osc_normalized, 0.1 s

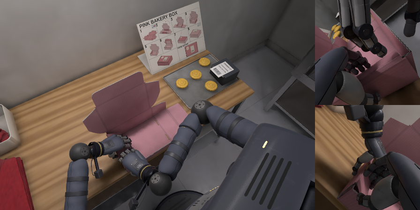R 390 133 907, 34 6 -94, 90 27 34, 36, tips 15 21 124, 21 72 125, 4 72 126, -13 73 122, -28 75 109. L 478 125 846, 0 -19 -98, -1 98 -19, 55, tips 15 -12 125, 21 -82 126, 4 -82 125, -13 -82 121, -27 -84 109. Base. Camera 132 154 1728, 45 -29 -84, -54 -84 0

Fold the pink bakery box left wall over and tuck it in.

[0.000, 0.000, 0.000, 0.000, 0.000, 0.000, 0.25, 0.000, 0.000, 0.000, 0.000, 0.000, 0.000, 0.000, 0.000, 0.000, 0.000, 0.000, 0.000, 0.000, 0.000, 0.000, 0.000, 0.000, 0.000, 0.000, 0.000, 0.000, 0.16, 0.000, 0.000, 0.000, 0.000, 0.000, 0.000, 0.008, 0.000, 0.006, 0.000, 0.000, 0.000, 0.000, 0.000, 0.000, 0.000, 0.000, 0.000]
